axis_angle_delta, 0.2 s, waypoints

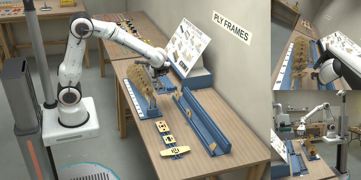R 571 135 185, 4 10 -99, 45 89 11, 3, tips 21 49 176, 22 84 178, 9 62 105, -14 57 94, -30 56 85. Base. Camera 101 -1164 1051, 21 80 -56, 97 -26 0

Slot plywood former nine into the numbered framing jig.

position: 4.1 -0.1 -1.0; rotation: -0.03 -0.01 -1.00 17.3; gripper: 0.4; thumb: 0.0 0.0 0.0; index: 0.0 0.0 0.0; middle: 0.0 0.0 0.0; ring: 0.0 0.0 0.0; little: 0.1 0.0 -0.1
base: 0.0 0.0 0.0
